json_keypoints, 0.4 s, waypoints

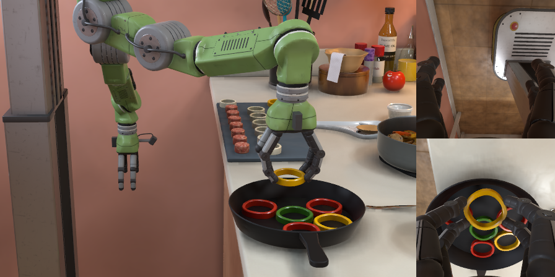R 465 -482 984, 0 1 -100, 100 10 0, 50, tips 19 -33 146, 18 33 146, -18 33 146, -18 -33 146. L 86 282 679, 0 0 -100, 0 -100 0, 126, tips 18 74 147, 18 -74 147, -18 -74 147, -18 74 147. Base. Camera 259 -1703 1455, 4 95 -31, 100 -4 0
{"right": {"points": [464.8, -482.6, 1103.8, 429.9, -484.9, 983.8, 499.8, -478.1, 983.9], "thumb": [18.7, -33.2, 146.3], "index": [18.4, 33.1, 146.1], "middle": [-18.4, 32.8, 146.1], "ring": [-18.4, -33.1, 146.1]}, "left": {"points": [86.3, 282.2, 799.0, 86.1, 209.4, 678.9, 86.2, 355.5, 679.2], "thumb": [18.4, 74.0, 146.6], "index": [18.4, -74.1, 146.5], "middle": [-18.4, -74.1, 146.5], "ring": [-18.4, 74.0, 146.6]}, "base": [0.0, 0.0, 0.000]}

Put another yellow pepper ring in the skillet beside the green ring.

{"right": {"points": [465.4, -489.7, 1095.6, 437.9, -491.6, 975.6, 493.2, -486.8, 975.7], "thumb": [18.6, -28.8, 145.6], "index": [18.4, 26.4, 145.0], "middle": [-18.4, 25.9, 144.8], "ring": [-18.4, -25.9, 144.8]}, "left": {"points": [86.1, 283.1, 798.9, 85.9, 210.1, 678.9, 86.0, 356.2, 678.9]}}
